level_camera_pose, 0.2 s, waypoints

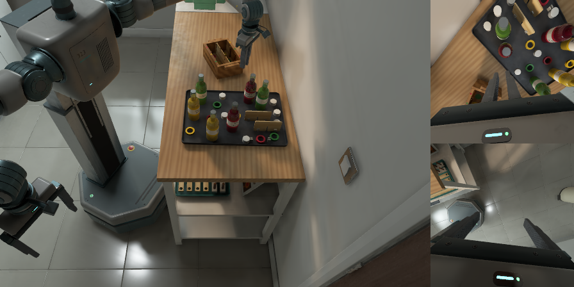R -402 790 288, 0 100 0, -45 0 -90, 128. L 167 884 1115, -1 100 1, -56 0 -83, 20. Base. Camera 1941, 3 80 59, 100 -4 0
R399697322500600500455500410128 L542721529499600501444500417020 B500500500

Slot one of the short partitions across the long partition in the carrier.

L548720512500600500461500408020
